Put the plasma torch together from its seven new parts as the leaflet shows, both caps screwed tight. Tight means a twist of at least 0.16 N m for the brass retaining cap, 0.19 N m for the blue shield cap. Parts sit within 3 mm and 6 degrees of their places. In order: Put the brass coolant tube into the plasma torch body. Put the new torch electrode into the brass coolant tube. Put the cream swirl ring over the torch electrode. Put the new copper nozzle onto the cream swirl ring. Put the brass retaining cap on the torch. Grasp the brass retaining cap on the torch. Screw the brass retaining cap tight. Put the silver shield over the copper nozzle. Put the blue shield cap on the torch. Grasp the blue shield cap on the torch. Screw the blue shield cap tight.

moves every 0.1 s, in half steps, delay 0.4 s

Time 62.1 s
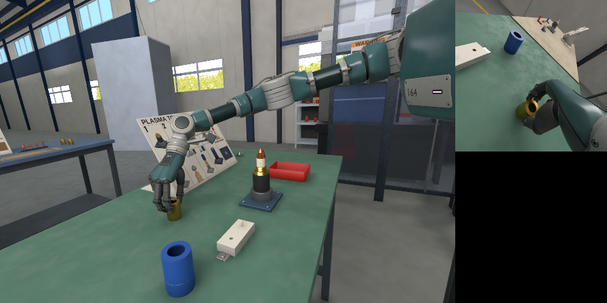C514 R459568388500600500460500408031t516525624i524571625m505572625r490540561l479540555e542498433

R504474497500492500500
R507452499500476500500r500501499l500501499
R515434501500460500500
R531416504500446500500t502525493i499488497m499488496r500501499
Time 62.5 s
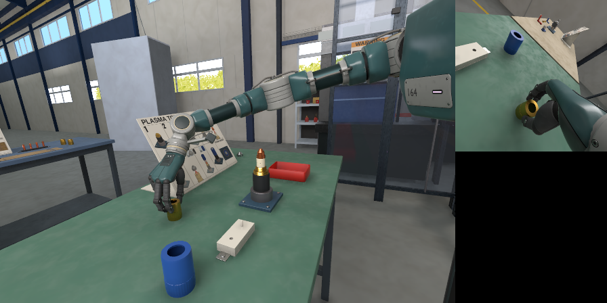C514 R459568388500600500461500408032t515524624i524571625m506572625r490541558l478541553e542498433

R548406510500436500500t502528491i499486497m499486495e490452497
R564406516500432500500t503531489i498485496m499485494r499501499e498448513
R574410518500434500500e502454523
R580418519501434498500t503529490m500485495e513460529
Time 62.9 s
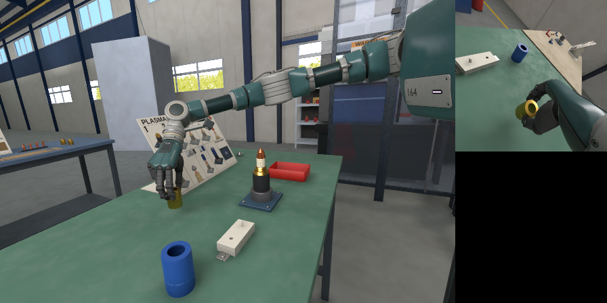C514 R462554389500600500487500401032t515524624i524571625m506571625r490542556l478542551e540493431

R585428522501436498500i498486496r500501500e513464533
R591434522501436498500
R596440522501434498500t502527491m500486495
R600448522501432498500
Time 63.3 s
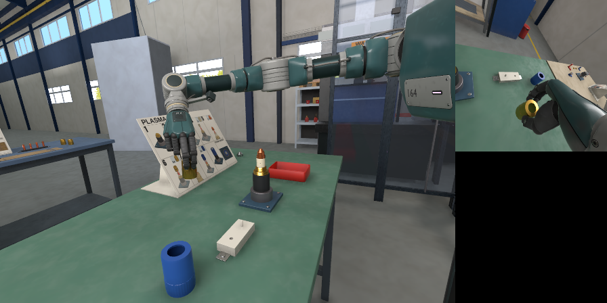C514 R474537392499600499529500404031t516525624i524571625m505571625r490542556l478542551e541484436

R602454523501428498500t502526492i498487497m500487496e523474536
R606464525501420498500e525466535
R604474524501414498500t501525492e526446528
R586490520501416498500e519432511
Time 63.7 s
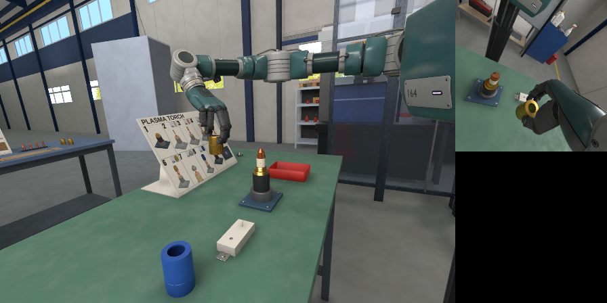C514 R496523398499600500575500434032t516524624i524570625m506571625r490543556l478542551e546476448

R563506513502422496500e512430495
R538514505502438496500e502446483
R520516501501456498500t502524493i499488497e496466480
R509512500501474498500e497482488
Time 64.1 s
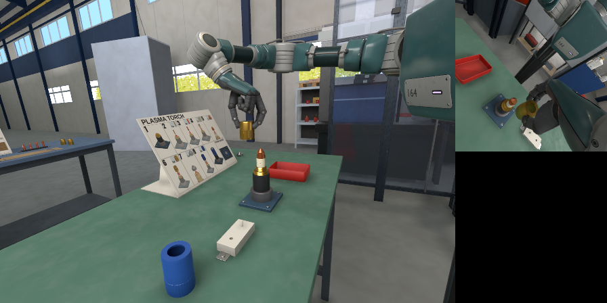C514 R516517404499600499599501488032t515524624i524571625m506572625r490543556l478542551e552465454

R504506500501488498500e496496494
R503500499500496500500
hold
R502498496t502523493m500488496
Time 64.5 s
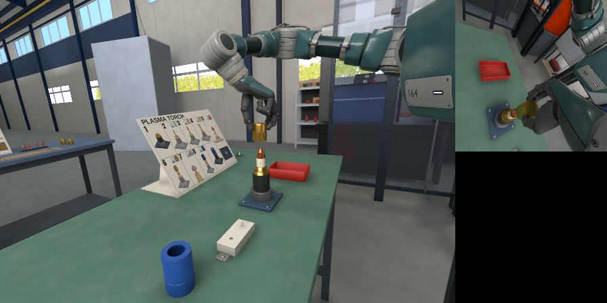C514 R521520405500600500598500522032t515524624i524571625m506572625r490543556l478542551e552457451

hold
hold
Rt502524493i498488497m500487496
hold
hold
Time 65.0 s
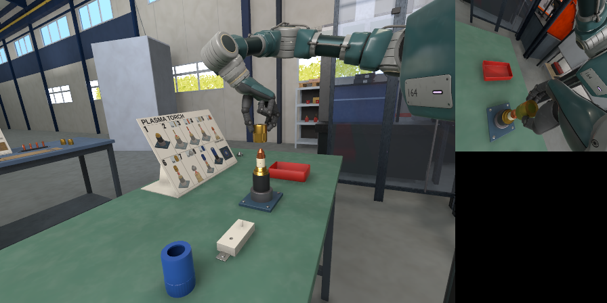C514 R522521405500600500597500525032t515524624i524570625m506572625r490543556l478542551e552456451

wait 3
R503508499502500501500
R504520502
R504532502
R503540499
R504544497
R502544496e493520496
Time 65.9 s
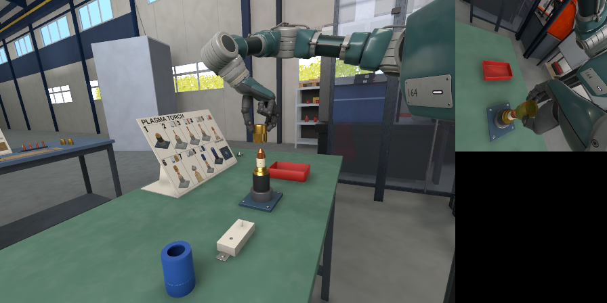C514 R522522405500600500597500525032t515524624i524571625m506572625r490543556l478542551e552457451

R502544496e495518497
R501542498e493522496
R503536499e496522500
R501526498e496514498
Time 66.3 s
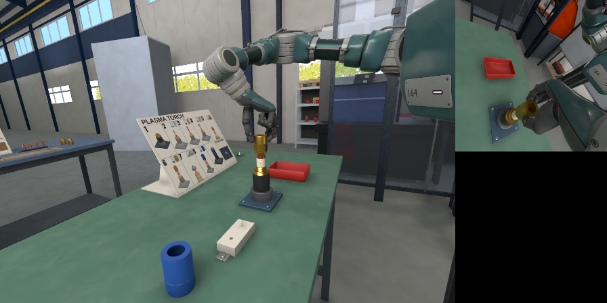C514 R522531406500600500597500525032t515524624i524571625m506572625r490543556l478542551e550462451

R502516496
R502508496
hold
hold
